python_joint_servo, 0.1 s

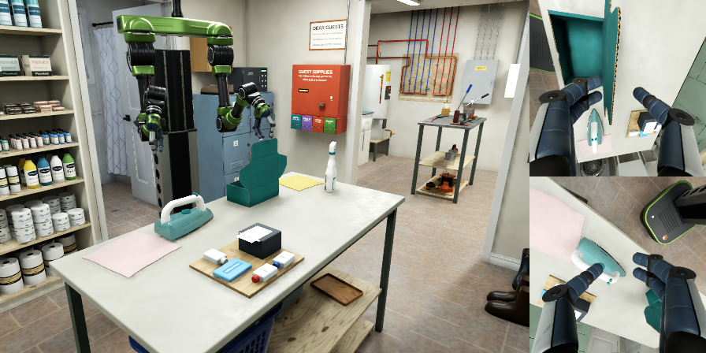R joints 10 1 131 -16 -95 -162, 461 -320 326, 0 0 -100, -82 57 0, 40, tips 0 -29 146, 12 28 146, -12 28 146. L joints -8 4 128 -17 -82 -163, 535 203 345, 20 5 -98, 95 24 20, 42, tips 0 30 145, 12 -29 146, -12 -29 146. Torso joints 841. Base. Camera 1943 -832 671, -77 56 -29, 59 81 0
right.servo_j([0.180, 0.023, 2.281, -0.272, -1.650, -2.830])
right.gripper.move(0.040)
right.move_thumb(0.000, -0.029, 0.146)
right.move_index(0.012, 0.028, 0.146)
right.move_middle(-0.012, 0.028, 0.146)
left.servo_j([-0.134, 0.066, 2.230, -0.301, -1.434, -2.851])
left.gripper.move(0.042)
left.move_thumb(0.000, 0.030, 0.145)
left.move_index(0.012, -0.029, 0.146)
left.move_middle(-0.012, -0.029, 0.146)
torso.move(0.841)
base.move(0.000, 0.000, 0.000)

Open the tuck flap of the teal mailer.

right.servo_j([0.179, 0.025, 2.278, -0.273, -1.650, -2.829])
left.servo_j([-0.133, 0.022, 2.182, -0.307, -1.344, -2.824])
left.gripper.move(0.034)
left.move_thumb(0.000, 0.027, 0.145)
left.move_index(0.012, -0.027, 0.146)
left.move_middle(-0.012, -0.027, 0.146)
